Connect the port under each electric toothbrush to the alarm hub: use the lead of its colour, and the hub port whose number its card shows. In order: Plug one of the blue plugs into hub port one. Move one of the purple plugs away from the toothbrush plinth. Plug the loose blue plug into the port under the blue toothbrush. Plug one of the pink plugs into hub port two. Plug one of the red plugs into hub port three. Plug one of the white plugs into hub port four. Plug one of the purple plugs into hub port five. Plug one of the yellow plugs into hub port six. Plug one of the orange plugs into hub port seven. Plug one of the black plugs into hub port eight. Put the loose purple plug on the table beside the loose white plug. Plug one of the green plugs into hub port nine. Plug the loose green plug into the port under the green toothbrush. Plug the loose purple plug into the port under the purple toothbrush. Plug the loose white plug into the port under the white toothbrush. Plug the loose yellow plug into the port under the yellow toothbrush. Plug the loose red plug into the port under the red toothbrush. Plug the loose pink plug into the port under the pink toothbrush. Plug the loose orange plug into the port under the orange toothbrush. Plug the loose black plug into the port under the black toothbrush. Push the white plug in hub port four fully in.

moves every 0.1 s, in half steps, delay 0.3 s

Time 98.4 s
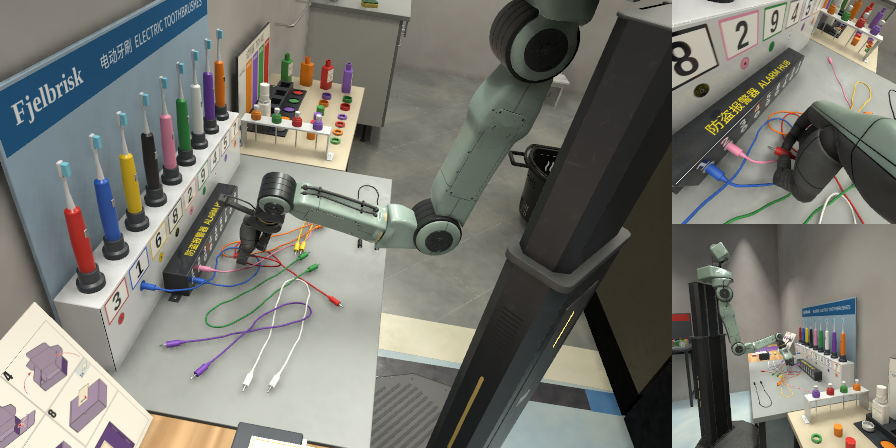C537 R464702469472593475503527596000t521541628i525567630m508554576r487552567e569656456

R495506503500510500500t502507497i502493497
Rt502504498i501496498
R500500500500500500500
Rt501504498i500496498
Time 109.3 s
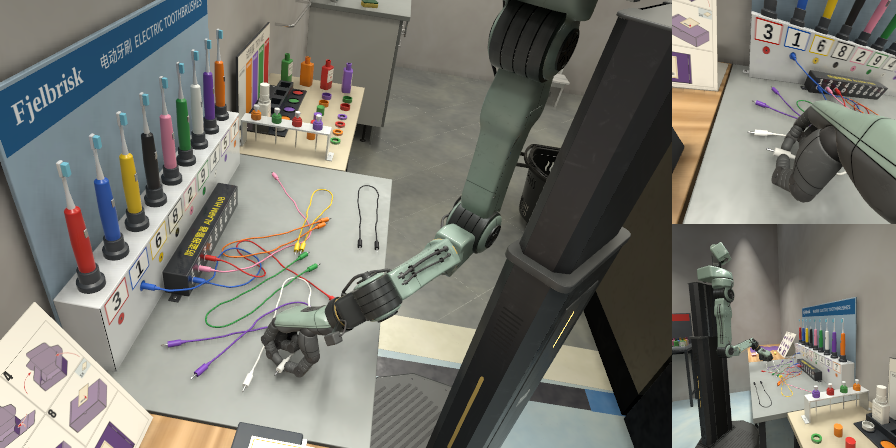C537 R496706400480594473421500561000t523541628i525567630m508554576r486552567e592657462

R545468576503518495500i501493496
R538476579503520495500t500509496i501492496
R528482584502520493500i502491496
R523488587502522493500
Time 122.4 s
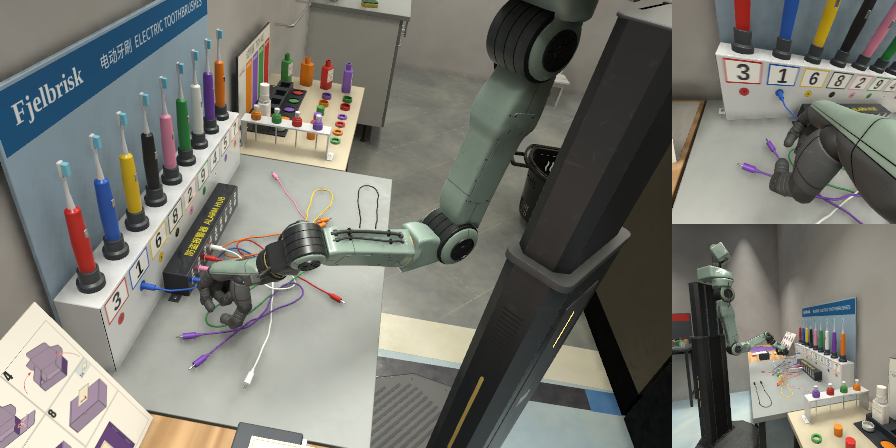C537 R461693414476593472424500565012t523534628i523578631m508552589r487548579e576656451

hold
hold
hold
R494502491
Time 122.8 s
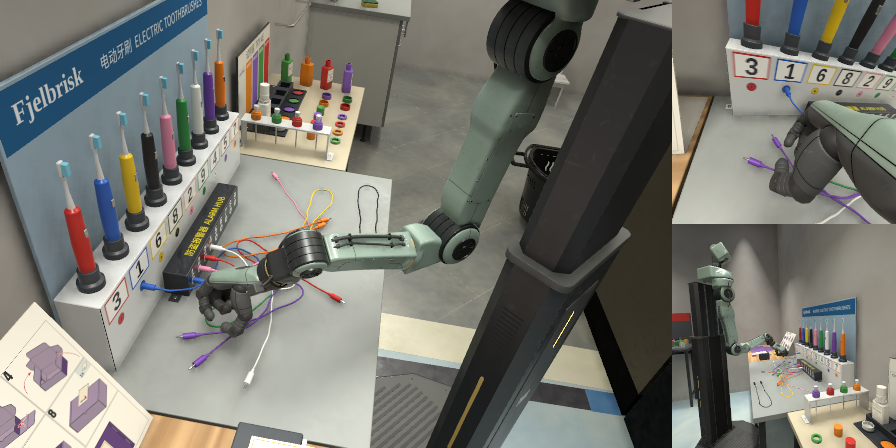C537 R461695412476593471422500563012t523534628i523578631m508552589r487548579e577656451

R485506479
R474512467
R468516462501498498500
R474524469
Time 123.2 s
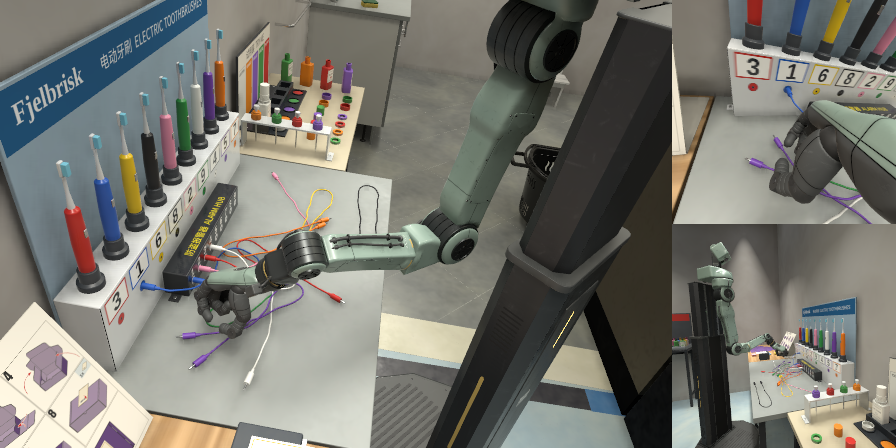C537 R460696411476593471422500563012t523534628i523578631m508552589r487548579e576656451

R483532481
R494538493
R500542500
R502544501
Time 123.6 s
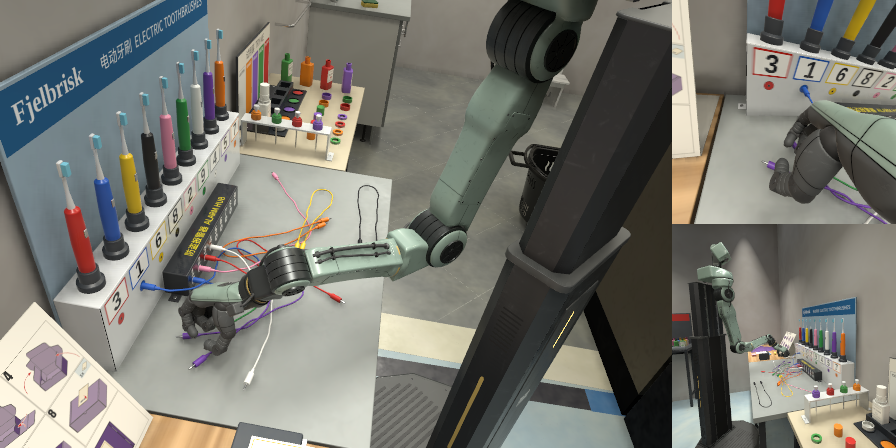C537 R454701404478593472422500562012t523534628i523578631m508552589r487548579e569655446

R500542500
R500534500
R500522500
R502512501
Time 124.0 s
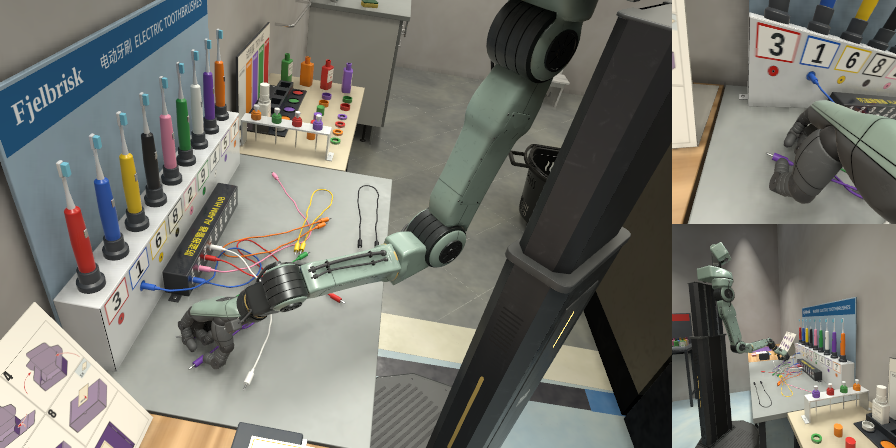C537 R454710403478593472422500562012t523534628i523578631m508552589r487548579e568655446

R502506501
Rt499500501
Ri500499501
Rt499504501i500496501
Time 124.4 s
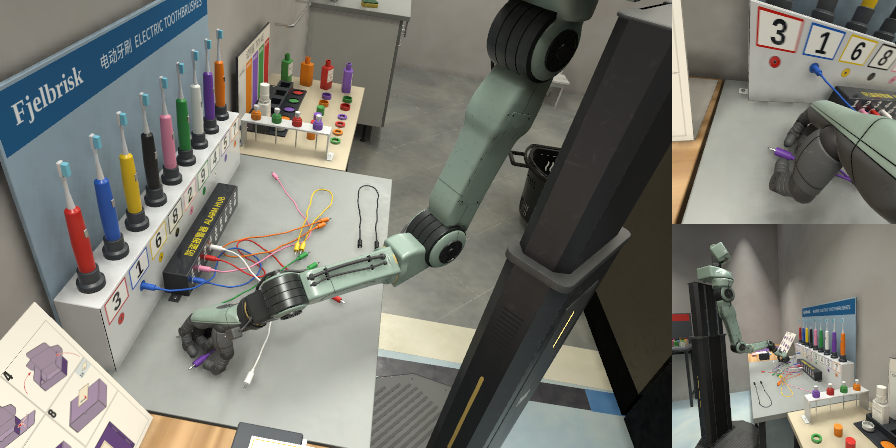C537 R454714403477593472422500562011t523535628i523578630m508552589r487548579e568655446

Ri500495500
Ri501495500
Rt500502500i501495500
Rt499502500i500495500
Rt499502500i500495500
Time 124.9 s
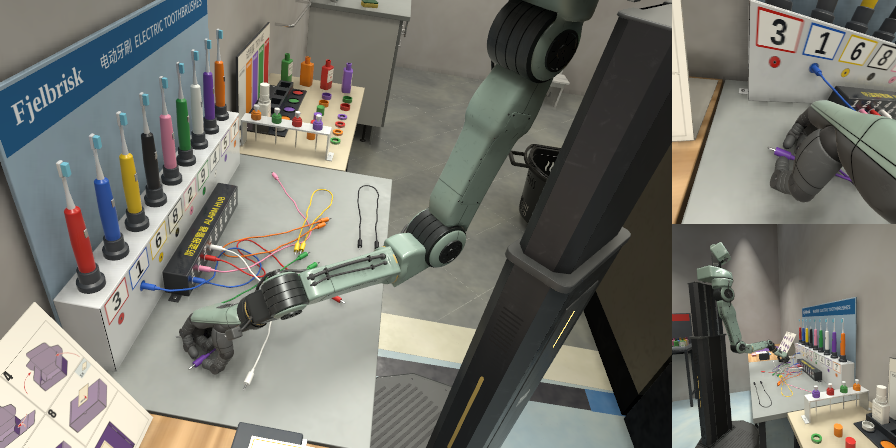C537 R454714403477593472422500562007t523538628i524574631m508552589r487548579e568655446

Rt499502500i500495500
Rt499499500i500499500
Rt500503499i501497498m500500499r500500499
Rt500507497i501494496m500500496r500500496
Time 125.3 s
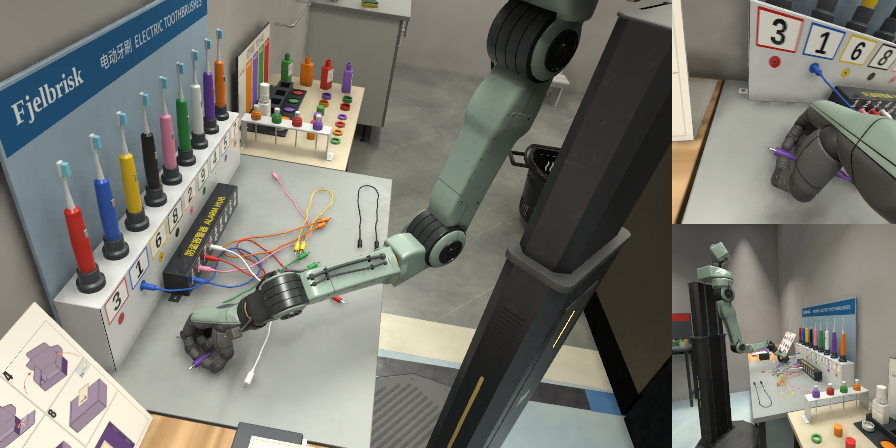C537 R453714403477593472422500562002t523540628i524568631m508552589r487548579e568655446

Rt501509496i502492495
Rm500500496r500500496
Rt501509497i502491496m500500496r500500497
Rm500500496r500500497
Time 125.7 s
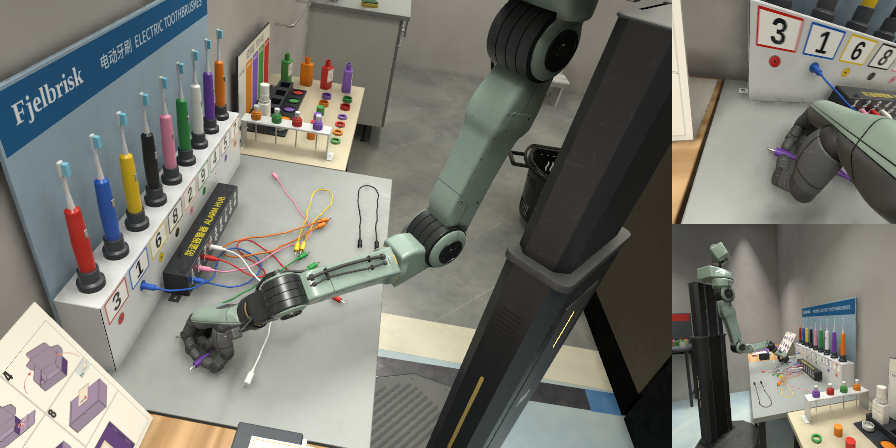C537 R454714403477593472422500562000t523541627i525567630m508553587r487548577e568655446

Rm500500496r500501497
Rm500500496r500501497
R500502500
R500498502m500501497r500501497
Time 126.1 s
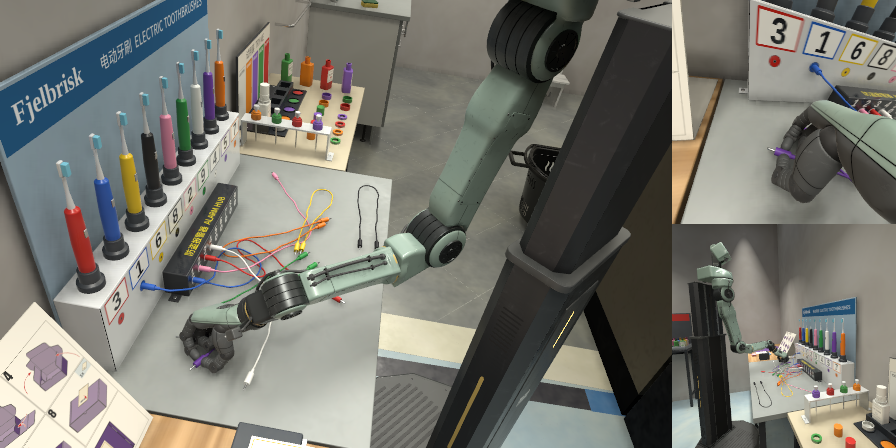C537 R454714403477593472422500562000t523541627i526566630m508553582r487548573e568655446

R503490503
R506476509t501506498i500494497m500501498r500501498
R511466520500502500500t500503499i499497499r500502499
R519464537500506498500
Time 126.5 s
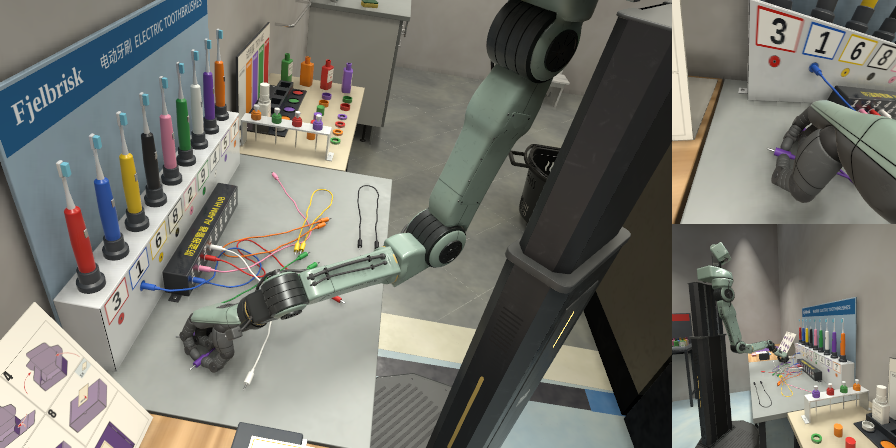C537 R454713404478593472422500562000t523541628i526566630m508553577r486550569e568655446

R527464553500510498500t500504498i500496498
R533468568499514496500t501505498i501495497
R533474578499518494500t501506497i501494496
R528480584499522494500t501507497i501493496
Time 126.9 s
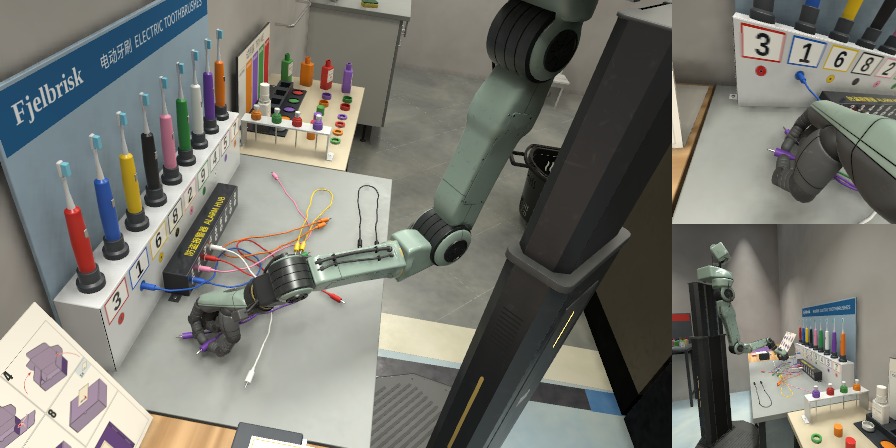C537 R457706410477593472424501565001t523541628i525567631m508554576r486552567e571656448

R525484588497524495500t501508497i501492496
R522488589497526495500t502509496i502491495
R518490590497526495500
R518492592497528495500t501510496i502490495
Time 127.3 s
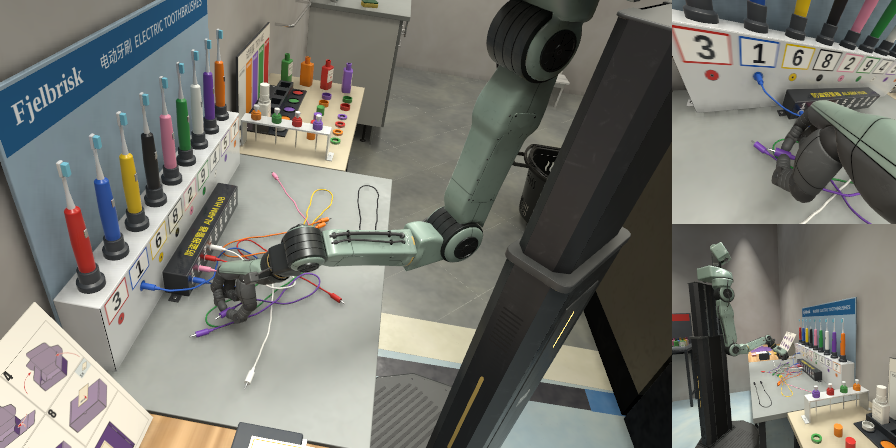C537 R464701427477594474434505575000t523541628i525567630m508554576r486552567e579657453

R518494592496530493500
R520500590496532493500
R520504590496534493500
R520508592494536493500
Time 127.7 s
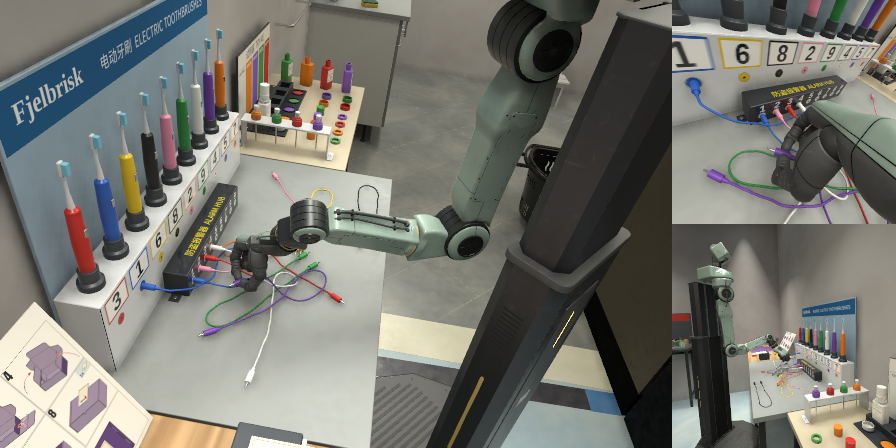C537 R468698448475594475451510587000t523541628i525566630m508554576r486552567e584657456

R520510592493536496500
R513514587493536496500
R502514578493538496500
R485516565493538496500
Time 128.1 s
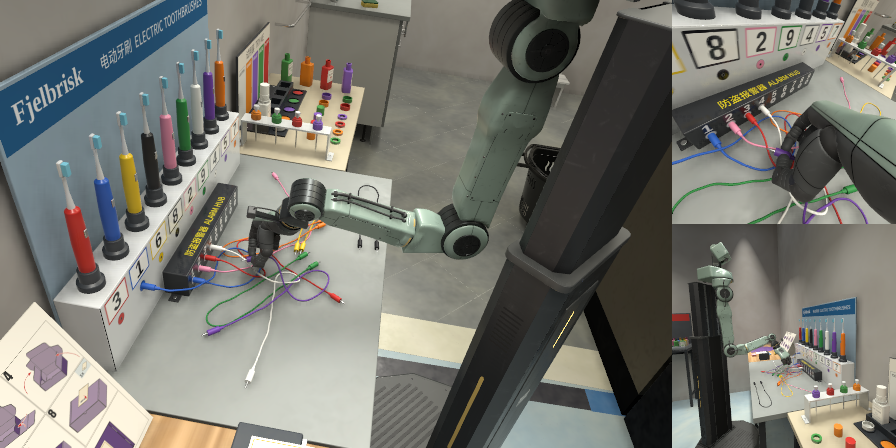C537 R473699468474593476476517596000t523541628i525566630m508554576r486552567e584657456

R468518553493536496500
R458518541493532498500
R458516529495528497500
R467510518498520499500
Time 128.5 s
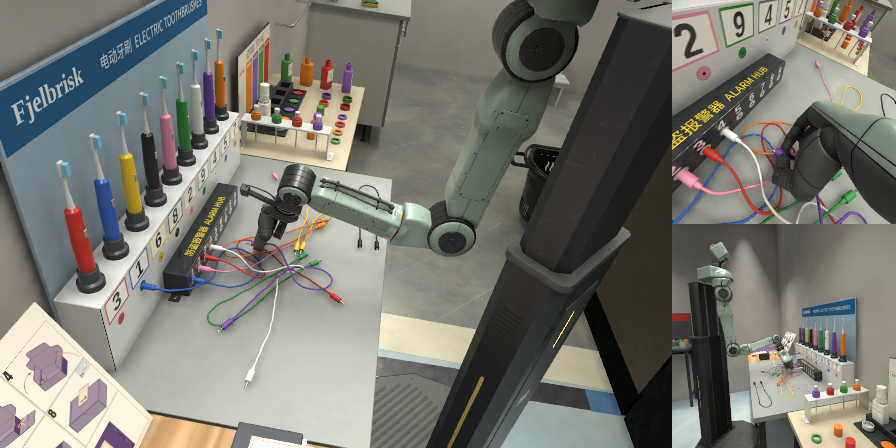C537 R472703484470593478504525597000t523541628i525566630m508554576r486552567e578657457

R478506511498512500500
R491502506498506500500
Rt501507497i501494497
R500500500t501505498i500496498
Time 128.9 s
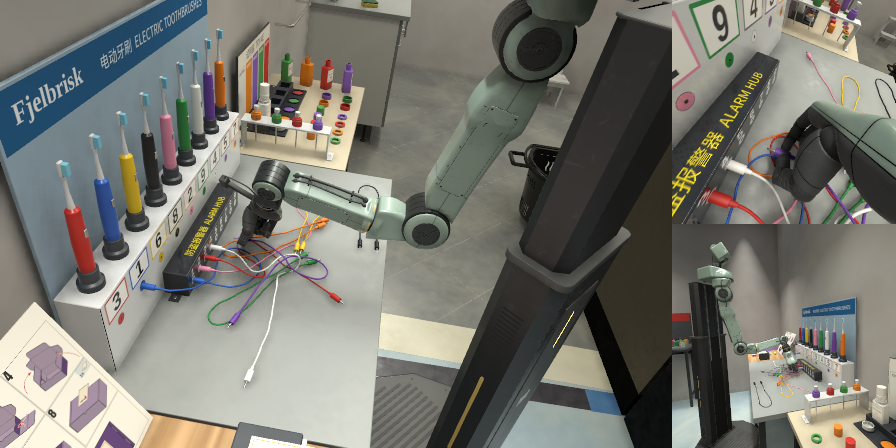C537 R463706490467592480522528593000t523541628i525566630m508554576r486552567e565655460

hold
hold
hold
hold
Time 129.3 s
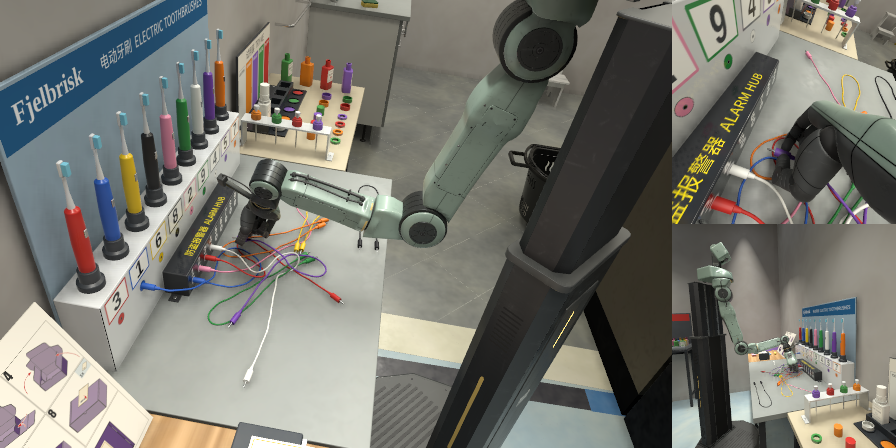C537 R463706491467592480524529593000t523541628i525567631m508554576r486552567e563654460

hold
R488504501501500504500
R476508502502500508500
R470510503502500510500
R472510503502500510500
R478506501
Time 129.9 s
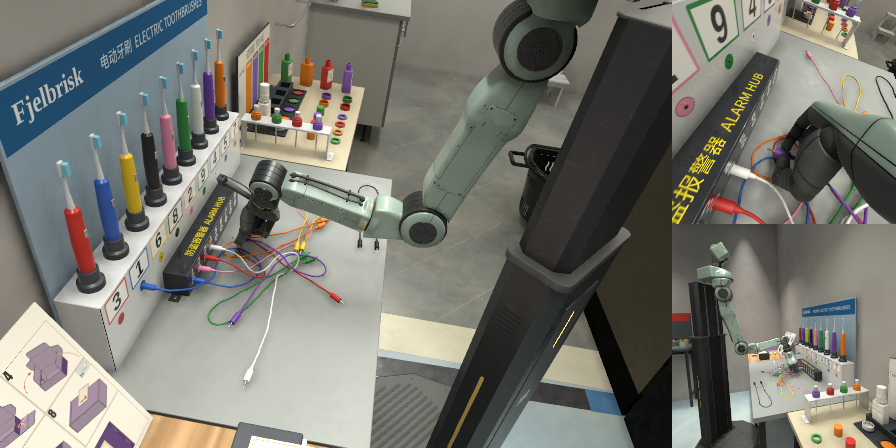C537 R462707491466592480523529593000t523541628i525567631m508554576r486552567e563654460

R482500502
R482498502
R484500504
R486500503
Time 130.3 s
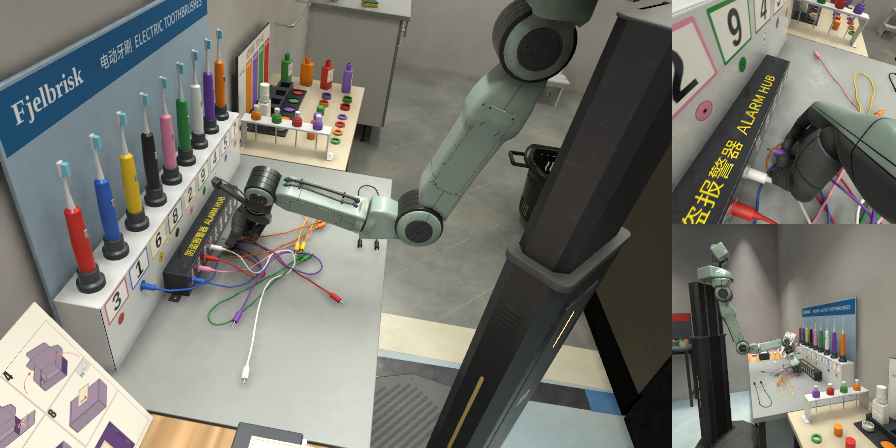C537 R455708491460590481521529593000t523541628i525567631m508554576r486552567e560654460

R486498501
R490498500
Ri501495497
Rt502506498i501494497
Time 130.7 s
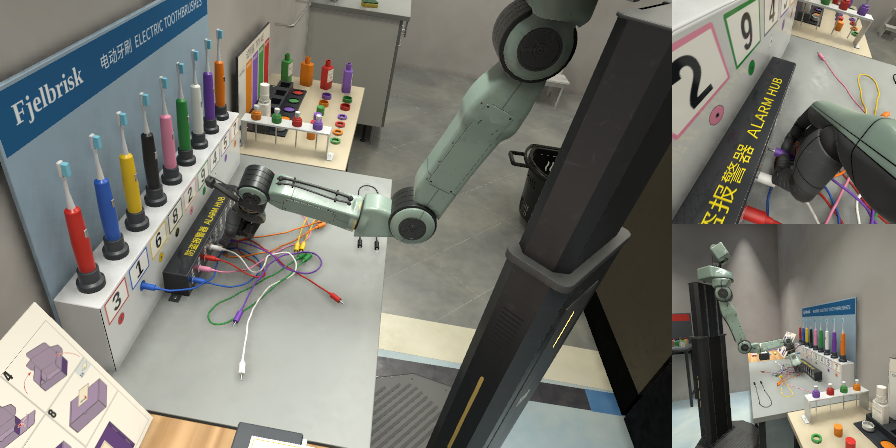C537 R452708492460590481522529593000t523541628i525567631m508554576r486552567e557652461

Rt502507497i501493496
Rt502508497i502492496
Rt502509496i502491495
Rt502513494i502488493r500499500
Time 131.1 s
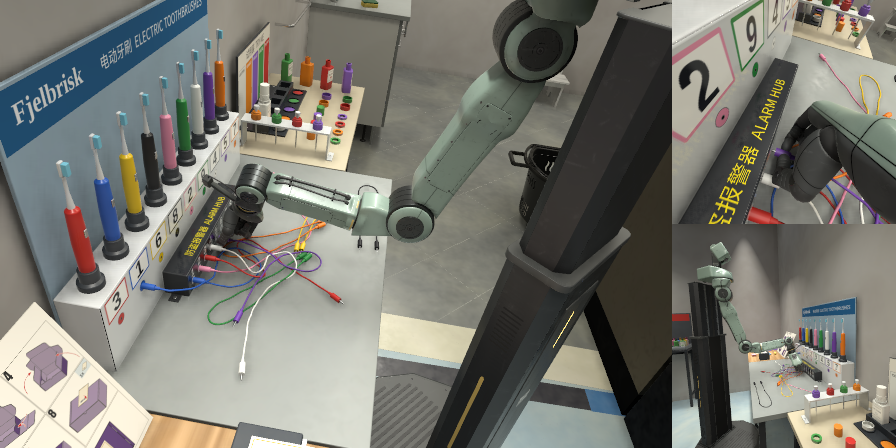C537 R451708492460590481522529593000t523541628i525567631m508554576r486552567e556652461

R494500501500506498500t503521489i504480487m500500501r500499501
R490500500499514496500t504524486i505478485
R486500501499516496500t504526485i505477484
R484500504500514498500t505527484i506476483m500500499r500501499
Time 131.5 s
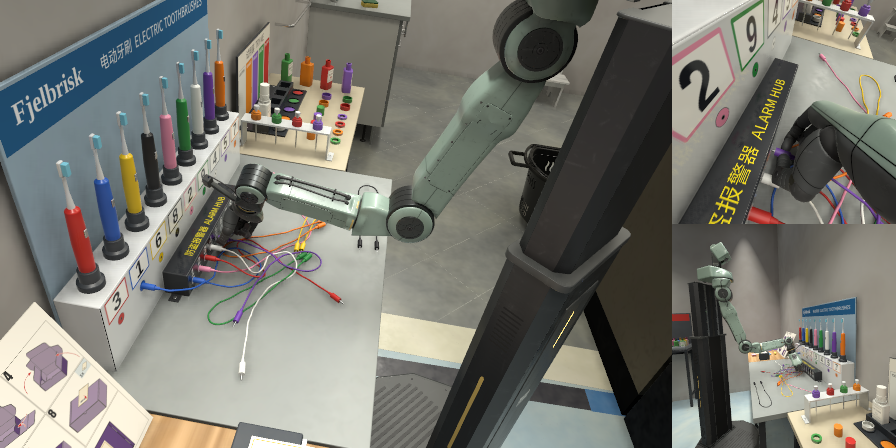C537 R451708492460590482522529593000t523542628i525566630m508554576r486552568e555652461

R481500505500510498500i506476482
R479500505
Rt506526484i506475482
hold
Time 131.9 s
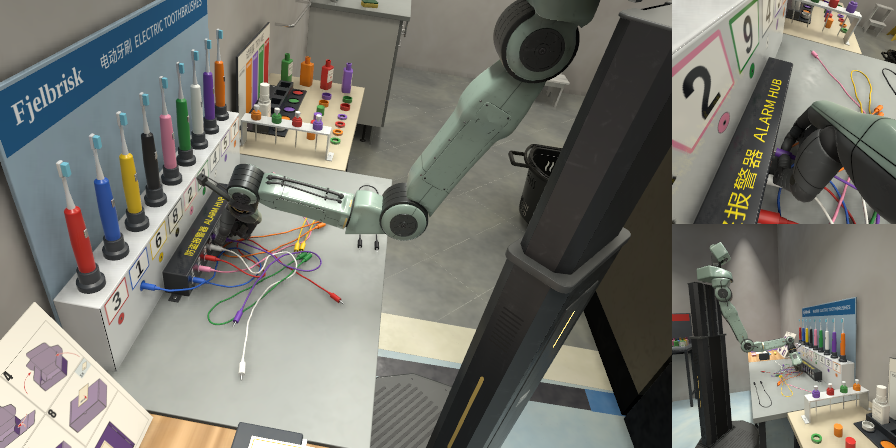C537 R450708492460591485532529590000t521542628i525566631m508554577r486551568e551651461

hold
R490502502t503514493i503486492
R492502502500500500500t500500499i500499500
R494502501500496500500t500499500i500501500
R496502501500492500500
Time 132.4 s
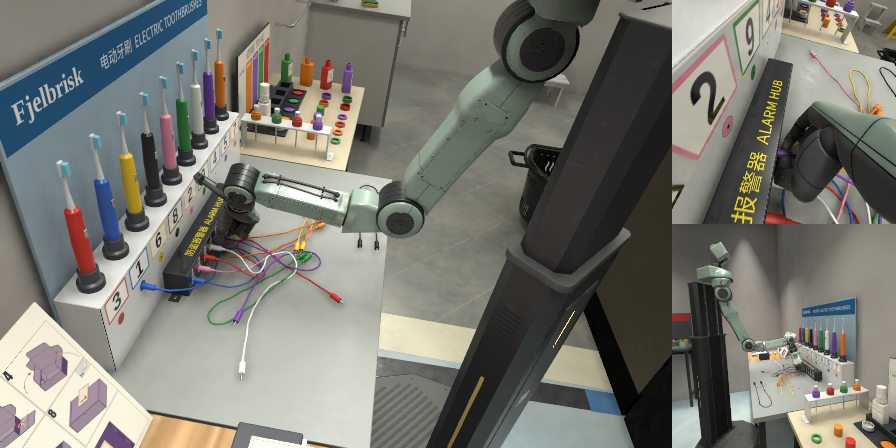C537 R449708492461591486533529590000t520542628i525566631m508554576r486552567e550650461

R500502500500490498500t501499500i500501500
R504500499500490498500t501499500i500501500
R504500499500492500500t500495500i499505500m500500501r500500501
Rt501491501i498511499m500499506r500498505
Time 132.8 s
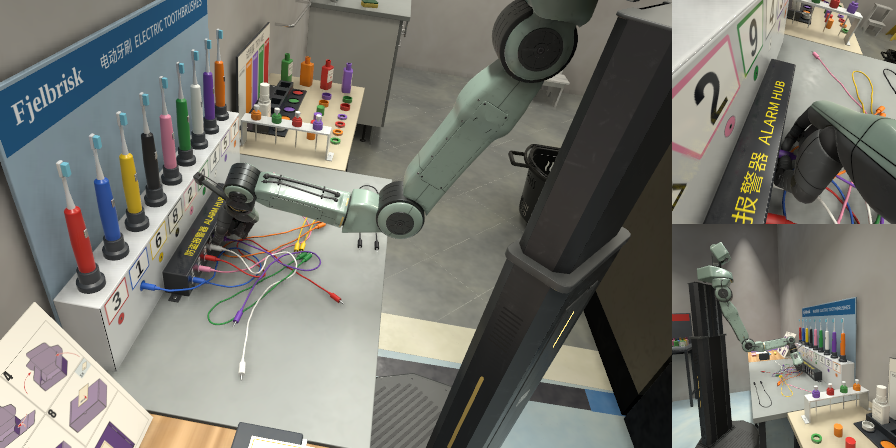C537 R448708493461591485530529591001t519541628i524568631m508554576r486552567e550650461

R500500500t502493500i499510499m500498509r500499506
Rt502498500i500505499m500498509r500499506
Rt501502500m500500507r500499506
R502494501i500499500r500498505
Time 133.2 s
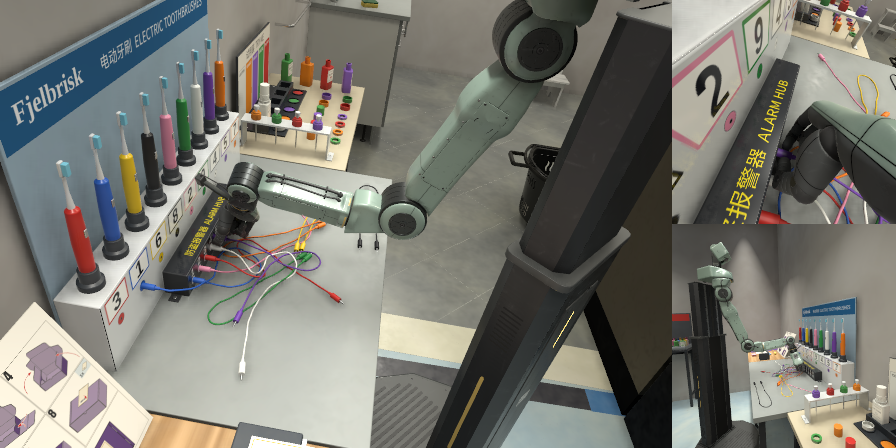C537 R449708492462591482525529592009t520536628i524574631m508553578r487551569e552651461

R506484501m500501503r500498504
R520470499
R536458497500498500500
R551452500501490498500
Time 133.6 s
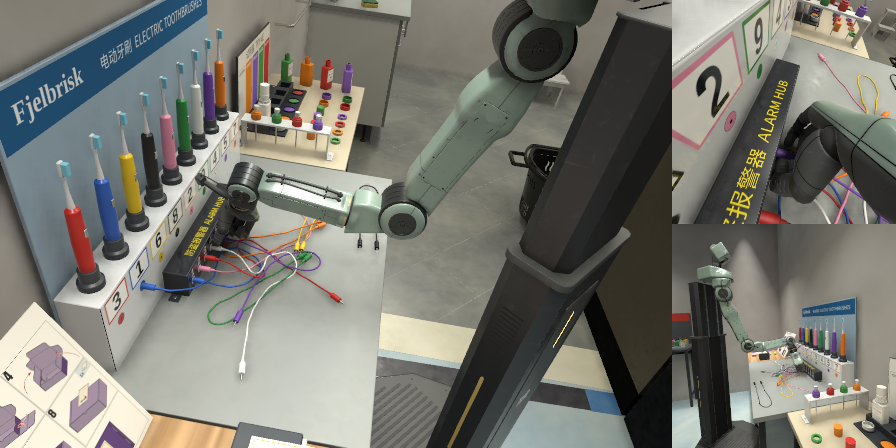C537 R449708492462591482525529592012t522534629i524579630m508552588r487549577e552651461

R562452501503480497500
R565462507506464499500
R561474512508448498500
R553486514510440498500
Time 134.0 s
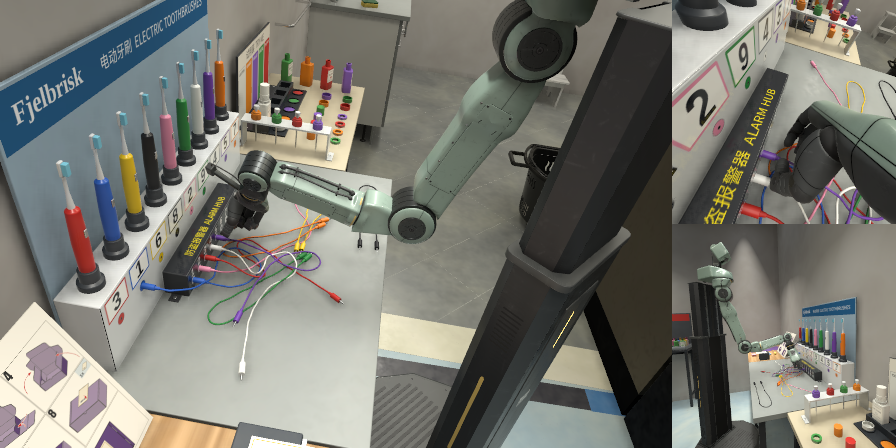C537 R456699492463591482522528593012t522535629i523578630m508552589r487548579e559653461

R545494516510440500500
R541498517510442500500
R539498515511444502500
R536500514511444503500
